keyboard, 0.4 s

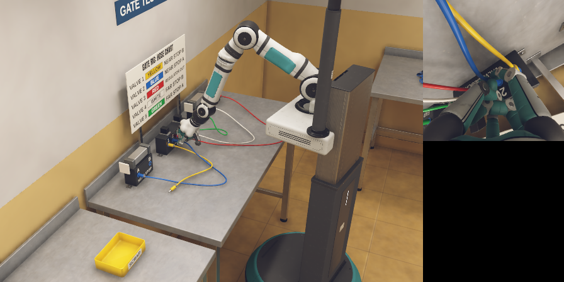R -166 1223 2041, -55 80 24, -73 -60 32, 25, tips 0 25 106, 10 -10 145, -16 -19 77, 5 -11 123, -9 -10 144. Base. Camera 2131, 0 52 86, 100 0 0

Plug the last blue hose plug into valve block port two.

> a11 r4 w5 z6
